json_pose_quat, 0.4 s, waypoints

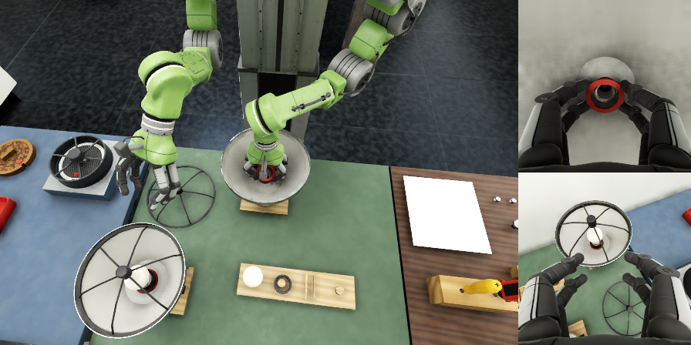R 479 -245 340, 62 -25 -74, -38 -93 0, 57, tips 18 -37 146, 18 36 147, -18 36 147, -18 -36 147. L 301 0 170, 1 0 -100, 0 -100 0, 40, tips 19 28 146, 18 -28 146, -18 -29 146, -18 30 146. Base. Camera 697 40 890, -48 -7 -88, -12 99 -2
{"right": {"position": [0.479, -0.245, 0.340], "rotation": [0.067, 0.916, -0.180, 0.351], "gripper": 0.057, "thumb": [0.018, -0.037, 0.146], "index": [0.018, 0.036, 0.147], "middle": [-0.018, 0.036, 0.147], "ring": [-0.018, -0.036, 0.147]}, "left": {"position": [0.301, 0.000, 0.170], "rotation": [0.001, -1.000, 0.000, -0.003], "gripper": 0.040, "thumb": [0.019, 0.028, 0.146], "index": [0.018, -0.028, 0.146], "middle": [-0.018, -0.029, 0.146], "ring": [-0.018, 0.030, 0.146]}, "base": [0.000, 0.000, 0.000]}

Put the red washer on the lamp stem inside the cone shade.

{"right": {"position": [0.478, -0.245, 0.340], "gripper": 0.058, "thumb": [0.018, -0.038, 0.146], "index": [0.018, 0.037, 0.147], "middle": [-0.018, 0.037, 0.147], "ring": [-0.018, -0.037, 0.147]}, "left": {"position": [0.303, 0.000, 0.162], "rotation": [-0.004, -1.000, 0.001, -0.005], "gripper": 0.025, "thumb": [0.018, 0.015, 0.143], "index": [0.018, -0.008, 0.140], "middle": [-0.018, -0.009, 0.140], "ring": [-0.018, 0.010, 0.141]}, "base": [-0.001, 0.000, 0.000]}
